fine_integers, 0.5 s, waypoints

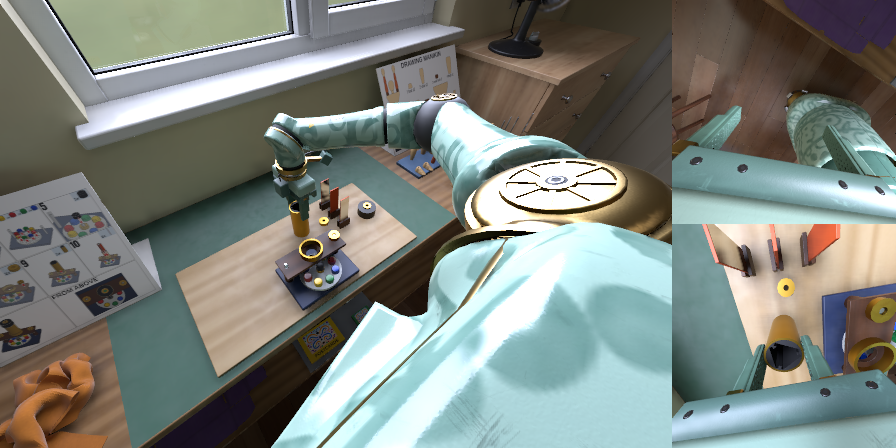R 500 -382 825, 0 1 -100, -98 20 0, 45. L 244 297 673, 0 0 -100, 0 -100 0, 110. Base. Head -52 49. Camera 131 -62 1326, 40 -52 -76, -79 -61 0
49988,-38150,82497,-19854,24328,88,4521,24353,29701,67270,-31412,1,13,11000,0,0,0,-9156,8625

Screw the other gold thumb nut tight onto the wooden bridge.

51145,-34142,83610,-19850,24321,78,3707,24341,29704,67273,-31415,0,6,11000,-6,-5,-3,-9154,8625
